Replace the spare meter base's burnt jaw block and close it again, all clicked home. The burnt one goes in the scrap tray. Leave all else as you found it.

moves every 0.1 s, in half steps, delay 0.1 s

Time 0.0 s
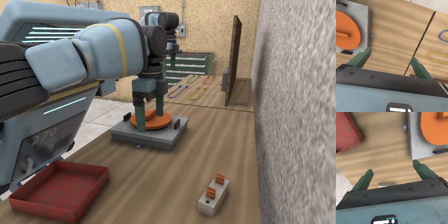C521 R486557379500600500535501594110e439516320 L499540486500600500534500594110e444503537

hold
B500502500
B501507500
B501515500
B502522500
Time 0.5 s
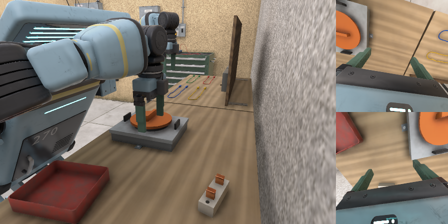C521 R487557380500600500535500594110e440516321 L499540487500600500534500594110e445503538

B502527500
B502531501
B503533501
B503533500
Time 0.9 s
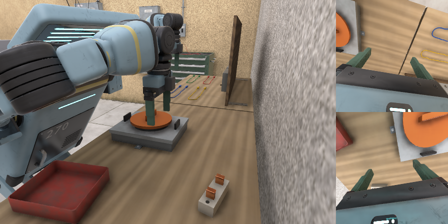C521 R492557392500600500535500594110e444516331 L504540499500600500534500594110e449503548

B503531500
B502528500
B502523500
B501517500
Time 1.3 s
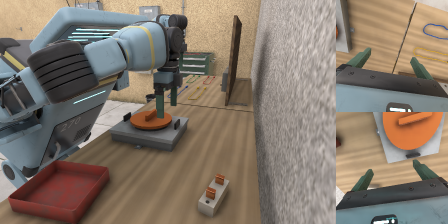C521 R498557404500600500535501594110e450516344 L510540511499600500534500594110e455503561

B501510500
hold
hold
hold
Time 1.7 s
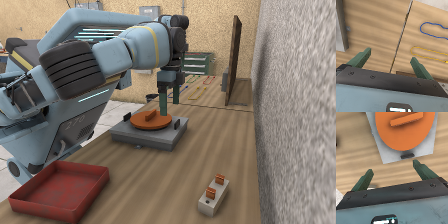C521 R500557408500600499535501594110e452516349 L512540514499600500534500594110e457503566

hold
hold
R485498486500500500460 L494504483499490503460
R468494469500500500460 L484506461496480508460
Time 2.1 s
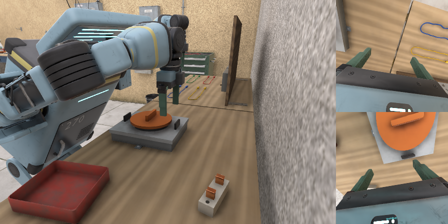C521 R498557407500600499535501594109e452516347 L511541513499600499532501595107e457502565

R446490451500500500460 L473510437495468510460
R432488440500500500460 L467512420494458513460
R424486430500500500472 L463514409491452516466
R421486427e430498423 L463516403492450518500
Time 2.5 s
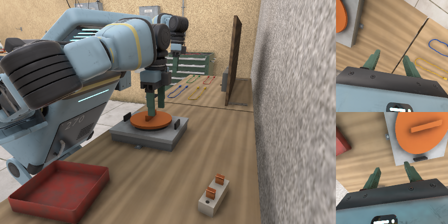C521 R487555396500600500535500594058e445516337 L506543499491599495507506600057e458497560

R422488430e426498431 L462518401492450518500e525480463
R428488436e430504440 L462516401490448519500e540502475
R445492452e446506456 L463516403490448519500e544512480
R463494469 L465516402489448517500e545512477
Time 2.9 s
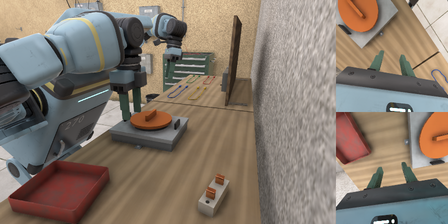C521 R471553382500600500535500594052e430516321 L498547478482597484468510594044e463492552

R483498483 L464516400489448517500e544514476
L464516400490448519500e545514471
R500500500 L464516400490448519500e544512467
L467514401489450517500e542510464
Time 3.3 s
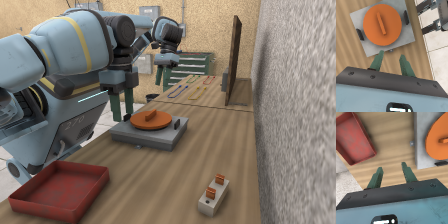C521 R467552378500600500535500594052e425517318 L490550456478593470433508574044e473494546

L467516401491450516500e541508460
L468524405491450516500e538506452
L476542421490458514500e529500456
L484554444493470509500e517494460
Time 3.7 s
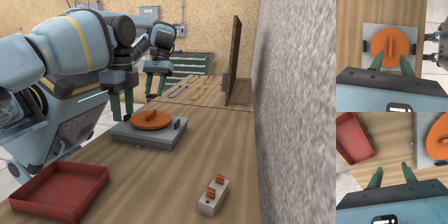C521 R467552378500600500535501594052e425517318 L483555436481588457411502545044e482495536

L491552469495484504500
L497540486
L499522498498498501500
hold
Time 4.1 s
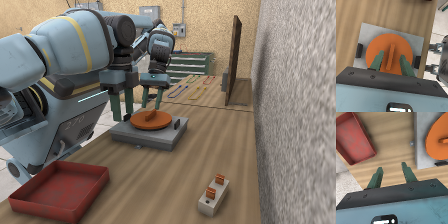C521 R467552378500600500535501594052e425517318 L481566430483587453406500535044e485494529

hold
hold
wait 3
L502514499
L504530499
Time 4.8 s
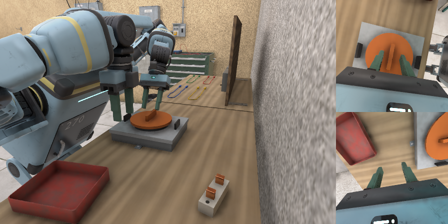C521 R467552378500600500535501594052e425517318 L481565430483587453406500534044e485494529

L502536499
L500530500
L500518500
hold
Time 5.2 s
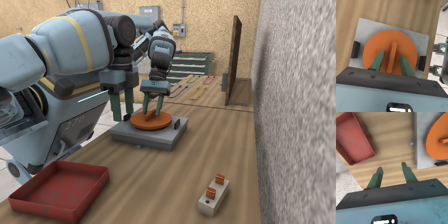C521 R467552378500600500535501594052e425517318 L481572430483587453406500535044e487496527

hold
hold
L500500500500500500460
L500500500500500500460
L500500500500500500463
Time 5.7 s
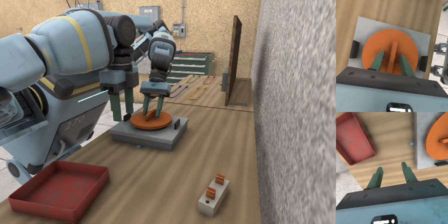C521 R467552378500600500535500594052e425517318 L481573430483586453406500535030e487496527

hold
hold
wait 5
L503484501
L503468503
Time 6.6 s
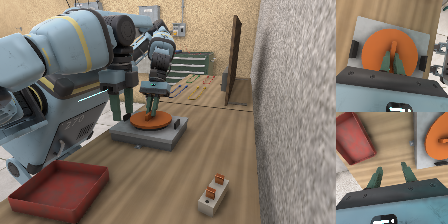C521 R467552378500600500535500594052e425517318 L481573430483587453406500535011e487496527

L503436503
L509422501
L539438501e504514518
L578458504e524536515
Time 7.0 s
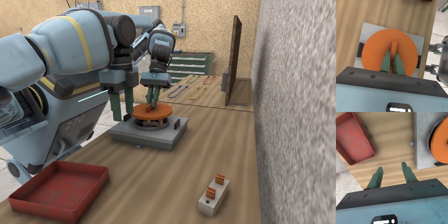C521 R467552379500600500535501594052e425517318 L482562430483587453406500534011e484494530

L601480510e531542508
L609492514e530538500
L609498514e534546494
L610500511e533542486
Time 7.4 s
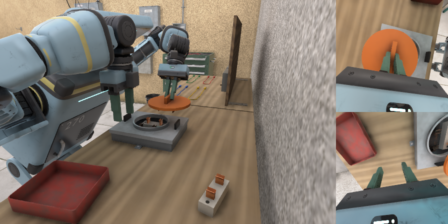C521 R467552379500600500535501594052e425517318 L502556432482586453406500535011e490502532

L610502511e531536478
L608500512e531538474
L604514512e532540470
L595534511e528534466
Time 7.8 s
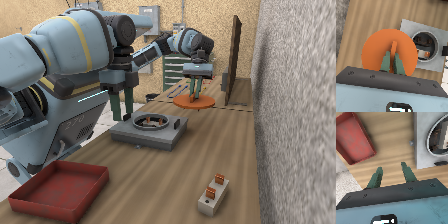C521 R467552378500600500535501594052e425517318 L526557435482587453406500535011e497511528

L566566506e524538479
L535590502
L513592500
L503576501
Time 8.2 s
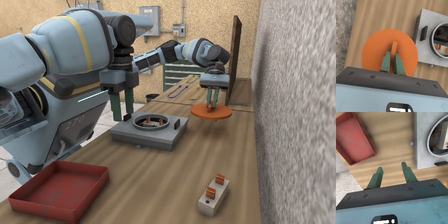C521 R467552378500600500535501594052e425517318 L541573437483587453406500534011e503522523

L500552500
L498532501
L500512500
hold
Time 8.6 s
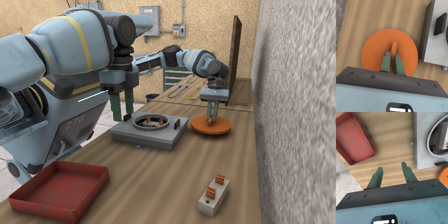C521 R467552378500600500535501594052e425517318 L541582437483587453406500534011e504525524

L500498500
hold
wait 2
L500500500500500500523
hold
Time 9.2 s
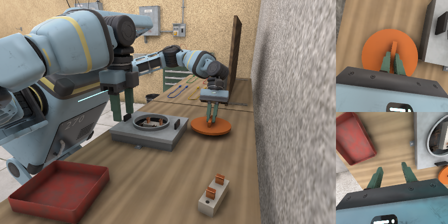C521 R467552378500600500535500594052e425517318 L541583437483587453406500534014e504525524

hold
hold
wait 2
L500490500
L500474500
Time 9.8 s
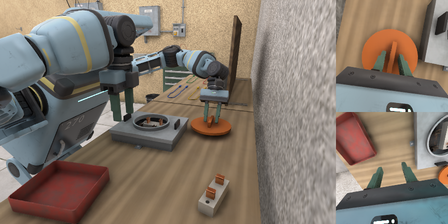C521 R467552378500600500535500594052e425517318 L541583437483587453406500534034e504525524

L493452498
L483434493
L462440482
L435464468
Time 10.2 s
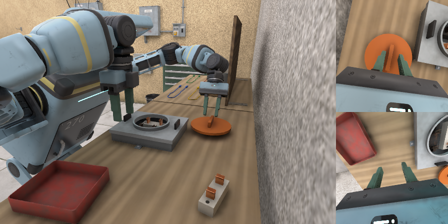C521 R467552378500600500535501594052e425517318 L539573436483587453406500534034e503520524

L418484461
L411496460e492482501
L409500458
L411500460
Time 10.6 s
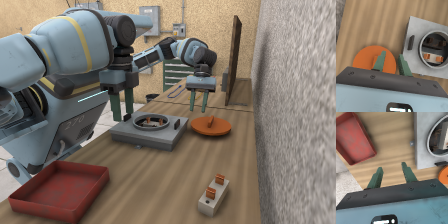C521 R467552378500600500535500594052e425517318 L523568428483587453406500534034e500515524

L426514465
L451540477
L474550488
L492542496
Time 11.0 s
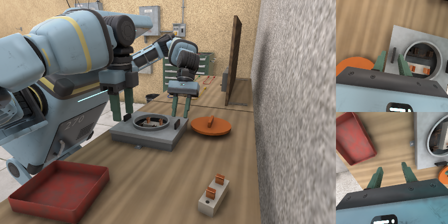C521 R467552378500600500535500594052e425517318 L507574421483587453406500534034e500512520

L498528501
L500512500
hold
hold
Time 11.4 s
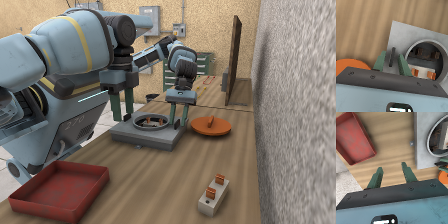C521 R467552378500600500535501594052e425517318 L506579421483587453406500534034e500513520

hold
L500500500500500500466
hold
hold
hold
